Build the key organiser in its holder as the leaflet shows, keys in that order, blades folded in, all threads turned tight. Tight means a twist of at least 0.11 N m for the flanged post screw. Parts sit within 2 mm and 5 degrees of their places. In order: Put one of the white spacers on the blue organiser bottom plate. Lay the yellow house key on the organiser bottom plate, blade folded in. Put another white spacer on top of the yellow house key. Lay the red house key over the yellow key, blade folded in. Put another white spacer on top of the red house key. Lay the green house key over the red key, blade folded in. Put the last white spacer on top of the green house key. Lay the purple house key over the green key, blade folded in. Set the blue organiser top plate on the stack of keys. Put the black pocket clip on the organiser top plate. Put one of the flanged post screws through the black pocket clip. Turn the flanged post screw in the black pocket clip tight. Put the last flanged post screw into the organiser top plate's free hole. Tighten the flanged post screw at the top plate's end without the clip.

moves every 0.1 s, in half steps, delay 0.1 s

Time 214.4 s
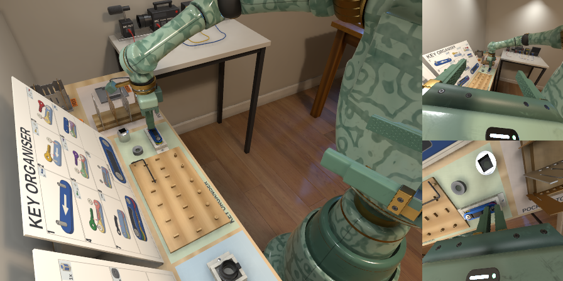C543 R459635406500600500458500591010e516555443 L545555308433507574574513566110e631601250

hold
R502500500500500500496
hold
R500500500
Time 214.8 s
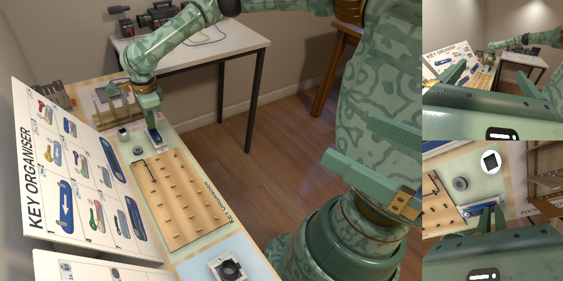C543 R459635406500600500454500589005e516554444 L545555308433507574574513566110e631602250

hold
R500500500500508500500
R502500500500546500497
R502500500500588500500
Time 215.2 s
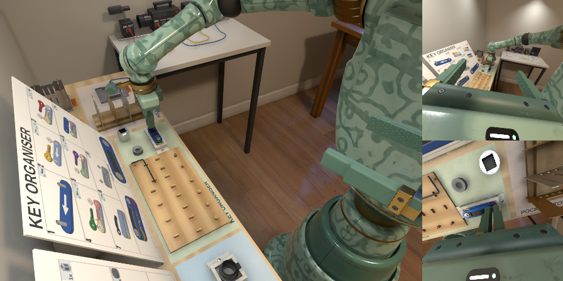C543 R459635406500600500460500592005e516554443 L545555308433507574574513566110e631602250

R500500500500606500500
R500500500500608500507
R500500500500608500500
R500500500500610500500
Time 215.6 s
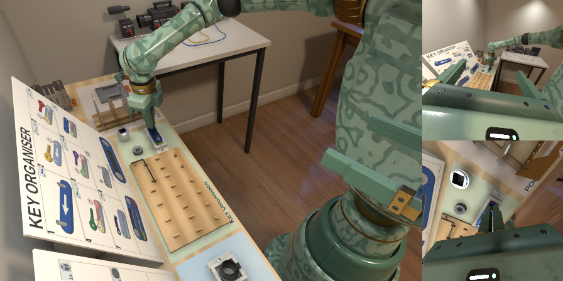C543 R459635406500600500537500593005e516554443 L545555308433507574574513566110e631602250

R502500500500610502500e498490500
R502500500500610502500
R502500500498610500500
R500500500498610500500
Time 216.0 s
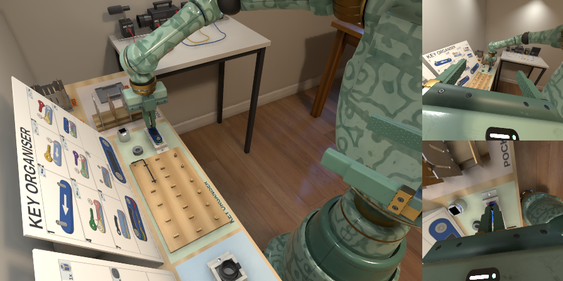C543 R459635406500600500594500535005e516553443 L545555308433507574574513566110e631601250

R502500500500610500500
R502500500500608498500
R502500500498608500500
R502500500500608500500
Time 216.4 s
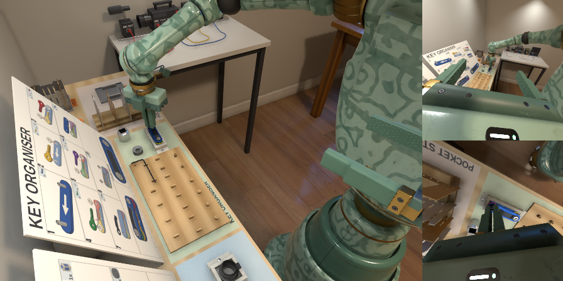C543 R459635406500600500589500454005e515552443 L545555308433507574574513566110e631601250

R502500500500610500500e496494496
R502500498498610500500
R502500498498608500500
R502500498498608500500
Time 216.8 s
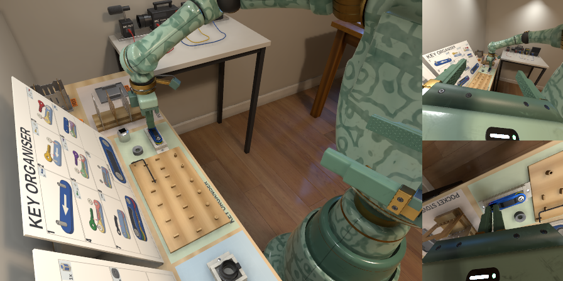C543 R459635406500600500526500403005e515551443 L545555308433507574574513566110e631601251

R502502498498610500500
R502502498498610500500e494492496
R502500498498610500500
R502500498498610500500
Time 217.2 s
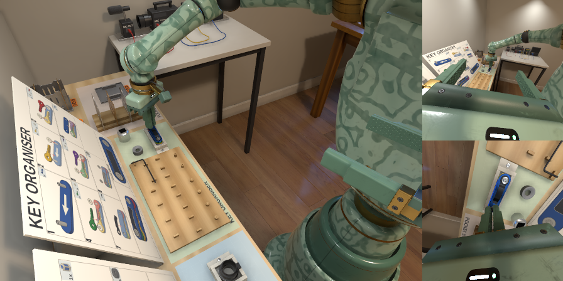C543 R459635406499600500446500416005e515550443 L545555309433507574574513566110e631601250

R502500498498610500500
R502500498498610500500
R502500498500610500500
R502500498500600500500
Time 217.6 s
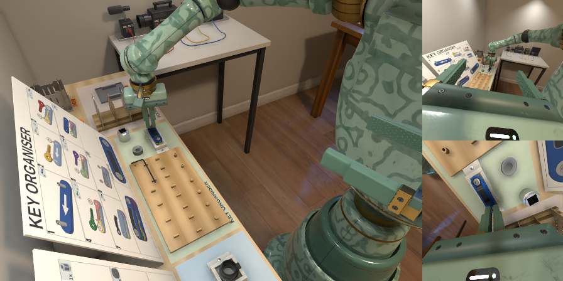C543 R459635406499600500401499484005e514550443 L545555309433507574574513566110e631601250

R502500498498562500500
R502500498498522500500
hold
hold
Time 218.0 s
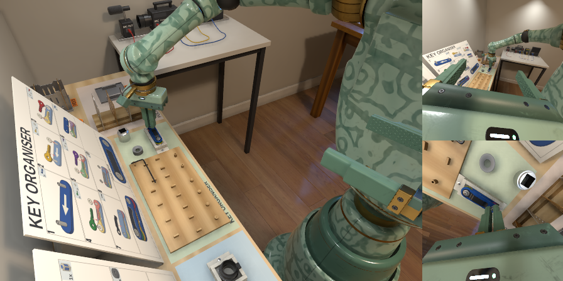C543 R459635406499600500403499523005e514549443 L545555309433507574574513566110e631601250

R502500498500498500510
R502500498500498500505
hold
hold
R500500500500492500500
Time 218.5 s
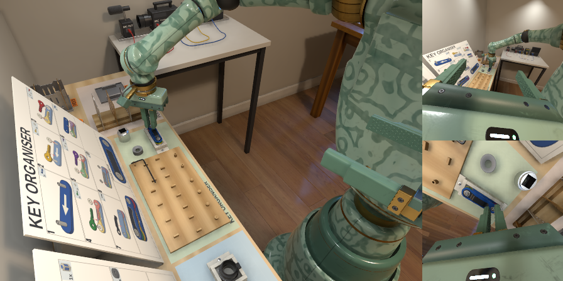C543 R459635406499600500402499522010e514549443 L545555308433507574574513566110e631601250

R500498500500454500500
R500496500500412500500
R500498500500394498500e502498500
R500498500500392498500
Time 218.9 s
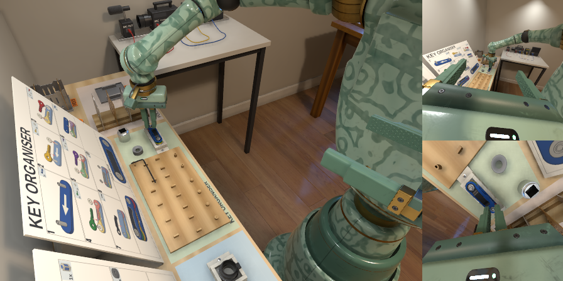C543 R459635406499600500401499488010e515550443 L545555308433507574574513566110e631601250

R500498500500390500500
R502500502500390500500
R500498502500392500500
R500500502500392500500
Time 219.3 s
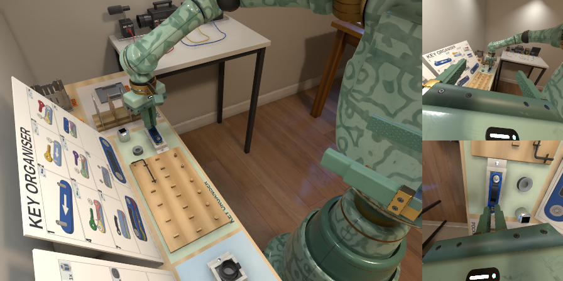C543 R459635406500600500442500418010e515550443 L545555308433507574574513566110e631601251

R500500500500390500500
R502500500502390500500e500500500
R500498500502390500500
R500498500500390500500
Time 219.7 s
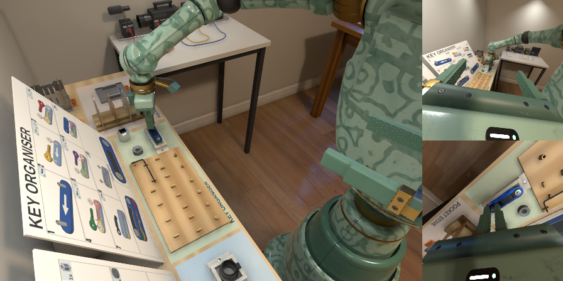C543 R459635406500600500521500402010e515551443 L545555308433507574574513566110e631601250

R502500500500390500500
R500498500500390500500
R500500500500392500500
R500500500500392500500e500498500
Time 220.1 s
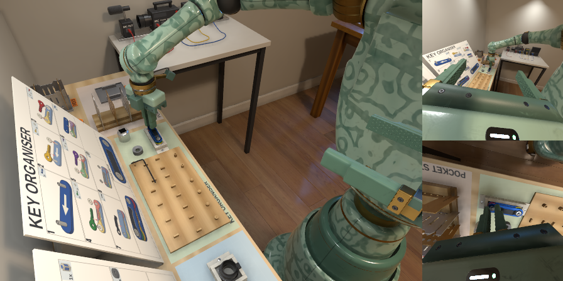C543 R459635406500600500587500450010e515552443 L545555308433507574574513566110e631601250

R502500502502390500500
R500498502500390500500
R500498500500390500500
R500498500500390500500
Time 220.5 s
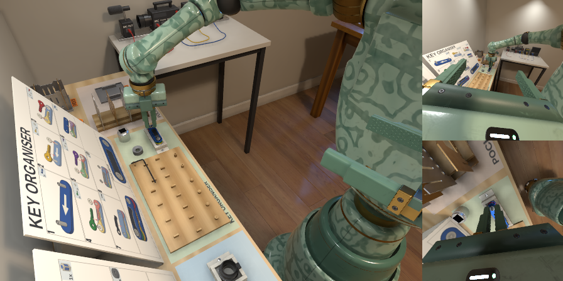C543 R459635406501600500595500530010e515553443 L545555308433507574574513566110e631601250

R502500500500392500500
R500500500500392500500
R500500500500392500500
R500500500500390500500e500498500
